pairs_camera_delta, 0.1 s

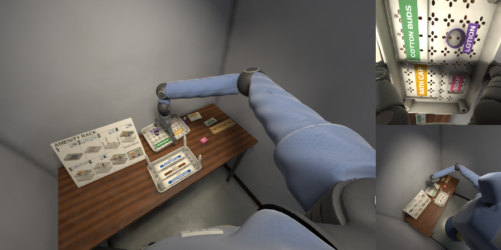R -158 46 1031, -7 58 81, -59 -68 43, 152, tips 0 -115 160, 15 113 163, -15 114 163. Base. Head -15 47. Camera 873, 0 -68 -73

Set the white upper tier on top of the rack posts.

position x=+8 y=-32 z=-40 rotation rx=+7.5 ry=-7.6 rz=-5.8 thumb thumb_x=+0 thumb_y=+16 thumb_z=+9 index index_x=+0 index_y=-14 index_z=+8 middle middle_x=+0 middle_y=-11 middle_z=+7 | base forward=+0 left=+0 turn_left=+0.0 | head pan=+0.1 tilt=+0.0
